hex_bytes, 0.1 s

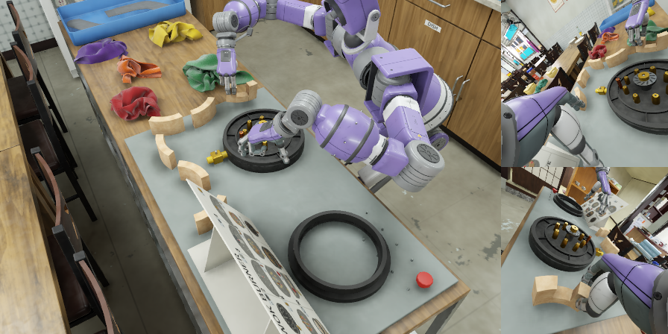R -104 873 1212, 0 100 0, -5 0 -100, 19, tips 15 30 124, 23 65 125, 5 64 125, -10 42 56. L 5 799 797, 0 100 0, 94 0 -35, 96, tips 15 12 123, 24 -104 125, 6 -107 125, -10 -40 66. Base. Camera 967, -3 73 69, 100 4 0

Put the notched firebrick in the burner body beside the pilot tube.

8088257388008048D6F49800800800800800800800800800800800800800800800800800800000800800800800800800800800800800800800800800800
